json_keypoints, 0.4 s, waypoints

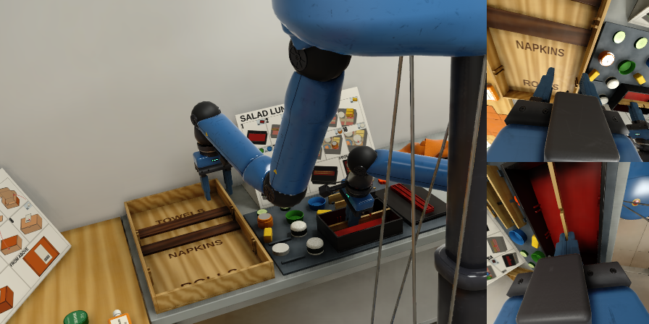R 356 36 908, 34 0 -94, -94 0 -34, 4. L 511 354 1012, 0 0 -100, 0 -100 0, 51. Base. Camera -873 639 1762, 87 -23 -43, -31 -94 -12
{"right": {"points": [314.8, 36.2, 1020.5, 366.8, 35.8, 911.7, 344.4, 35.8, 903.6]}, "left": {"points": [511.2, 353.8, 1131.7, 511.0, 318.2, 1011.7, 511.0, 389.4, 1011.6]}, "base": [0.0, 0.0, 0.000]}

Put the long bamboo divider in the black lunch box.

{"right": {"points": [341.7, 35.1, 1024.1, 368.0, 35.2, 906.6, 348.2, 35.1, 903.8]}, "left": {"points": [511.0, 353.8, 1131.7, 510.9, 318.1, 1011.7, 510.9, 389.4, 1011.7]}, "base": [0.1, 0.0, 0.000]}
